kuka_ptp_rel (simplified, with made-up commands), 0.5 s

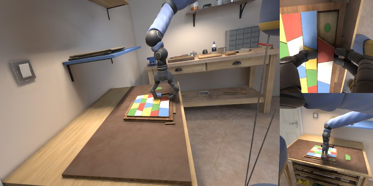R joints 77 65 -111 120 -63 -22 -21, 521 -400 43, 1 0 -100, -95 31 -1, 46, tips 0 -36 161, 15 32 160, -15 32 160. Torso joints 903. Base. Camera 718 419 388, -6 -94 -32, -98 11 -16

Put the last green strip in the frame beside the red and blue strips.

PTP_REL {A1 1.48, A2 3.78, A3 0.07, A4 -0.32, A5 -0.36, A6 1.85, A7 7.88}
GRIP(49.6)
SET_thumb({thumb_x 0.0, thumb_y 1.2, thumb_z -2.8})
SET_index({index_x 0.0, index_y 2.6, index_z 1.6})
SET_middle({middle_x 0.0, middle_y 2.6, middle_z 1.1})
